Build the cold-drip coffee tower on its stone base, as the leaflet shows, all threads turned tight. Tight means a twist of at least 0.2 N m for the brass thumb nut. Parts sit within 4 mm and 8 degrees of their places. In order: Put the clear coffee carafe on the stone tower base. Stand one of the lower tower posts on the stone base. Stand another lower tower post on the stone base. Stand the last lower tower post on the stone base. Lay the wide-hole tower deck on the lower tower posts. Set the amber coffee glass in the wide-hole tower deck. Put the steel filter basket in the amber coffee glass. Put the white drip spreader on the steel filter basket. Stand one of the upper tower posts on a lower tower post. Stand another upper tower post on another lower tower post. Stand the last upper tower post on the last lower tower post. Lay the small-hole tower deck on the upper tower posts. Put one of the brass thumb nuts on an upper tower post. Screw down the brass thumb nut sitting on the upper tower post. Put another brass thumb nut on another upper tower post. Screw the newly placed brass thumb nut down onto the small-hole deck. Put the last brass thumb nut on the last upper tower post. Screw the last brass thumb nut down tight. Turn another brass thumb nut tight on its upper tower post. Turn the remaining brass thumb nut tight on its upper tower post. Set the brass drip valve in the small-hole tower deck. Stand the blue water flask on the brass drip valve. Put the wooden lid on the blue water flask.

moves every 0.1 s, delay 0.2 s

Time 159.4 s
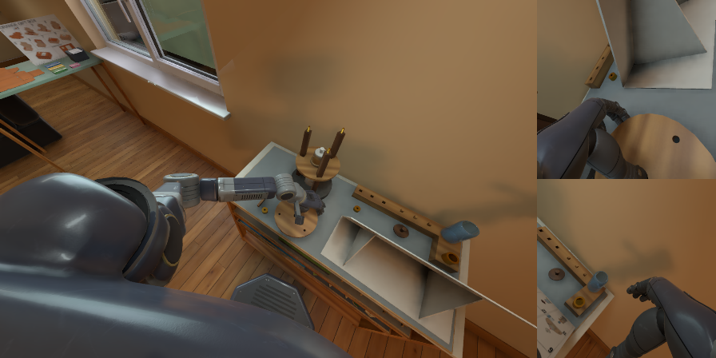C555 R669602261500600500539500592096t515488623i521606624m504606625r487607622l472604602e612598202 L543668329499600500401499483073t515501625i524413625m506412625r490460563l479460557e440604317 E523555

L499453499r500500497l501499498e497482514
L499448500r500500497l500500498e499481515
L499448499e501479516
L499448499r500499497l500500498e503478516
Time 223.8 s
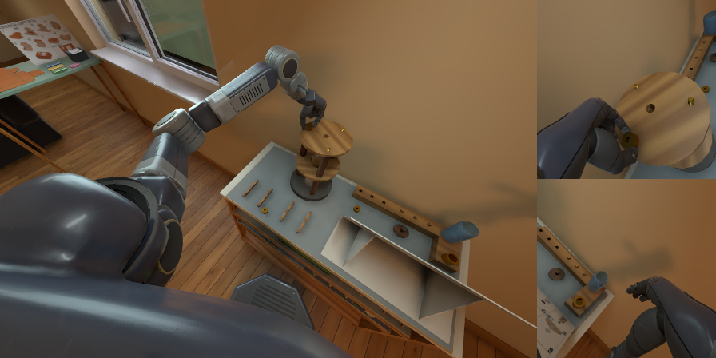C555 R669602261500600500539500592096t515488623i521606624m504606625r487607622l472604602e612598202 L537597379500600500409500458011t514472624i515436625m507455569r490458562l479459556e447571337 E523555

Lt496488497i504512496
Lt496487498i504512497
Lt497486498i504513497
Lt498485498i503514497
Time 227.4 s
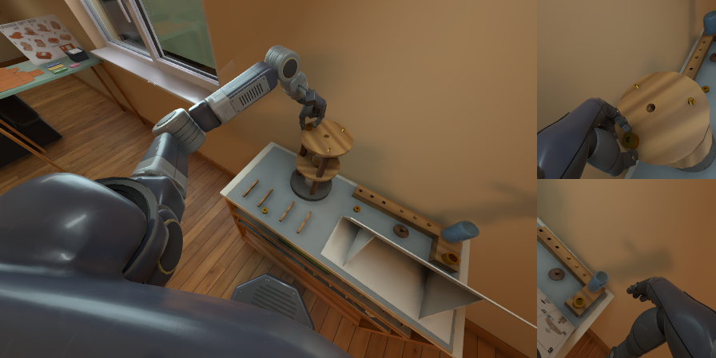C555 R669602261500600500539500592096t515488623i521606624m504606625r487607622l472604602e612598202 L537597379500600500409500458016t514475624i516433626m507455569r490458562l479459556e447571337 E523555

Lt498489498
Li503511497
Lt497488497i504511496
Lt497487497i505512496
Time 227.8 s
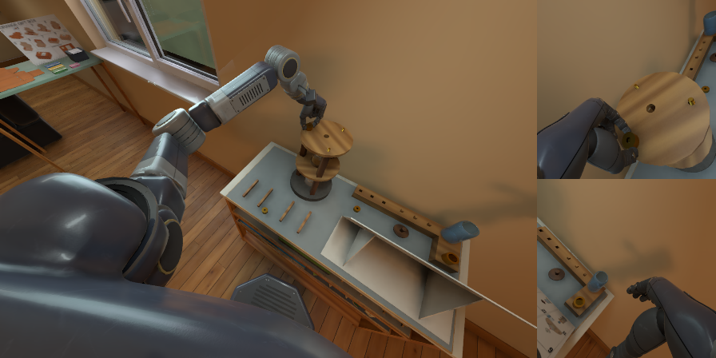C555 R669602261500600500539500592096t515488623i521606624m504606625r487607622l472604602e612598202 L537597379500600500409500458011t513472624i516436626m507455569r490458562l479459556e447571337 E523555

Lt496486498i504512497
Lt497486498i503513497
Lt498485498i502514497
hold
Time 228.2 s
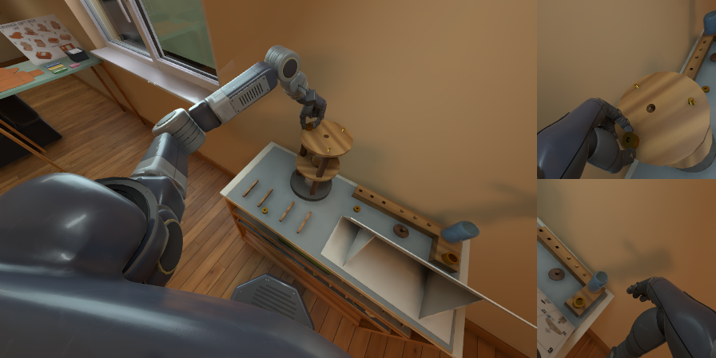C555 R669602261500600500539500592096t515488623i521606624m504606625r487607622l472604602e612598202 L537597379500600500409500458009t507470624i523438626m507455569r490458562l479459556e447571337 E523555

Lt496496499i503504499
Lt496499500i503501499
Lt495501500i504499499
Lt498502500i502497500
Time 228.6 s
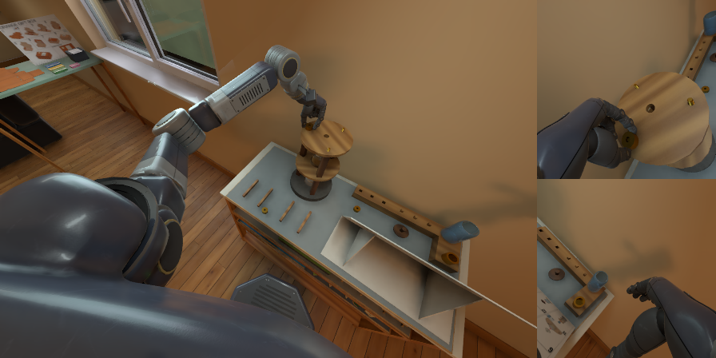C555 R669602261500600500539500592096t515488623i521606624m504606625r487607622l472604602e612598202 L537597379500600500409500458004t501467624i528441626m507455569r490458562l479459556e447571337 E523555

Lt504506500i497494500
Lt511508500i490492500
Lt514507500i486493500
Lt512503500i489498500
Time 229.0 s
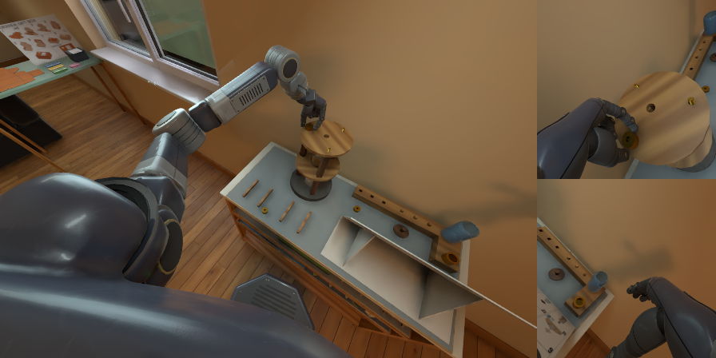C555 R669602261500600500539500592096t515488623i521606624m504606625r487607622l472604602e612598202 L537597379500600500409500458010t501471624i528437625m507455569r490458562l479459556e447571337 E523555

Lt507496499i494505499
Lt504490498i499511498
Lt502487498i501513498
Lt499489498
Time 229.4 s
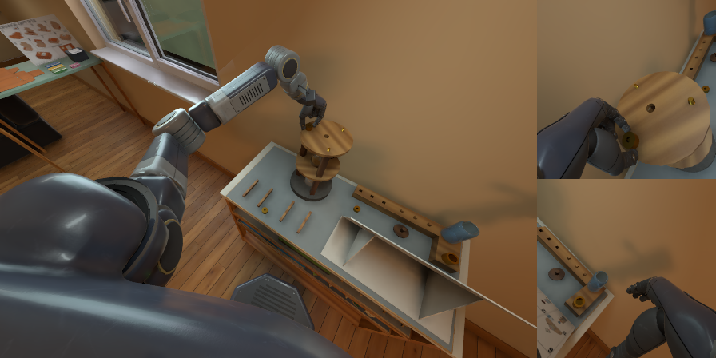C555 R669602261500600500539500592096t515488623i521606624m504606625r487607622l472604602e612598202 L537597379500600500409500458014t514474624i516434625m507455569r490458562l479459556e447571337 E523555

Lt498489498i502511498
Lt497489497i503511497
Lt497488497i504512496
Lt497487497i505512496
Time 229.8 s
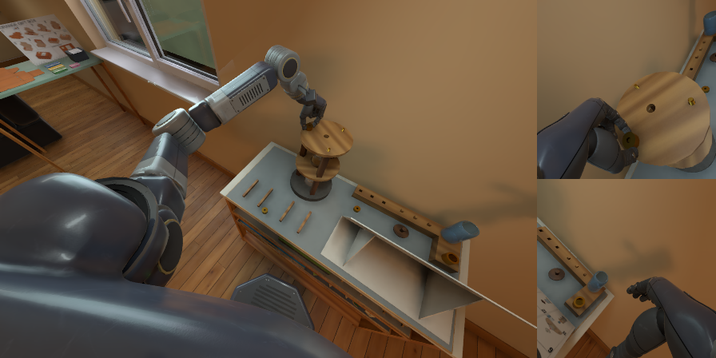C555 R669602261500600500539500592096t515488623i521606624m504606625r487607622l472604602e612598202 L537597379500600500409500458012t513472624i516436626m507455569r490458562l479459556e447571337 E523555

Lt497486498i504513497
Lt498486498i503513497
Lt499486498i501513497
Li500513496
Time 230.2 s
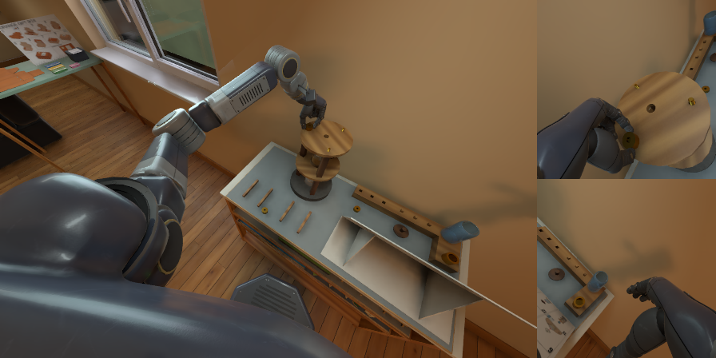C555 R669602261500600500539500592096t515488623i521606624m504606625r487607622l472604602e612598202 L537597379500600500409500458009t508471624i523437626m507455569r490458562l479459556e447571337 E523555

Lt497498499i503502499
Lt496501500i504499500
Lt497502500i503497500
Lt501504500i498496500
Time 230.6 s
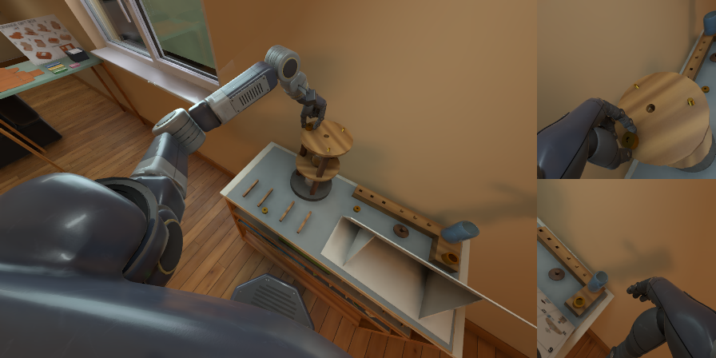C555 R669602261500600500539500592096t515488623i521606624m504606625r487607622l472604602e612598202 L537597379500600500409500458007t502469624i528440626m507455569r490458562l479459556e447571337 E523555

Lt507506500i493494500
L499500499t512506500i488494500
Lt512504500i489496500
Lt508498499i493501499
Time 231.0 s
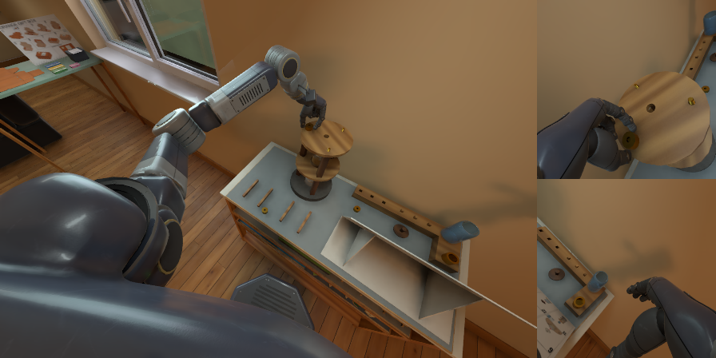C555 R669602261500600500539500592096t515488623i521606624m504606625r487607622l472604602e612598202 L537597379500600500409500458013t505473624i525435626m507455569r490458562l479459556e447571337 E523555

Lt504492499i498508499
Lt501488498i500512498
Lt498488498i501512498
hold
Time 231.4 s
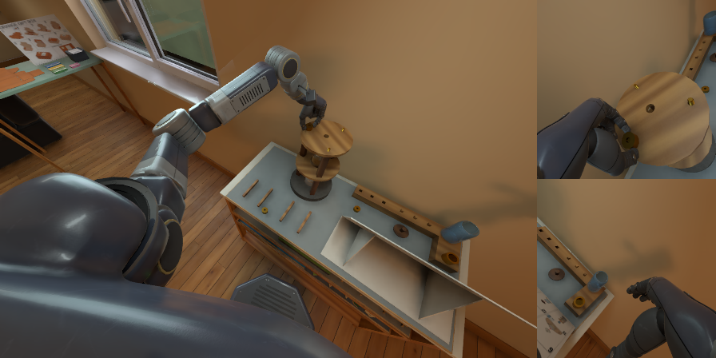C555 R669602261500600500539500592096t515488623i521606624m504606625r487607622l472604602e612598202 L537597379500600500409500458012t515473624i516436626m507455569r490458562l479459556e447571337 E523555

Li502511497
hold
Li503511497
Lt499489498
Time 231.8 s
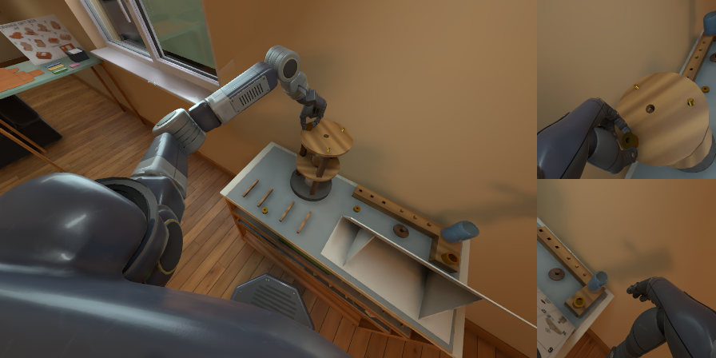C555 R669602261500600500539500592096t515488623i521606624m504606625r487607622l472604602e612598202 L537597379500600500409500458011t513472624i516436626m507455569r490458562l479459556e447571337 E523555

Li503511497
Lt498488497
hold
Lt498499500i501501500
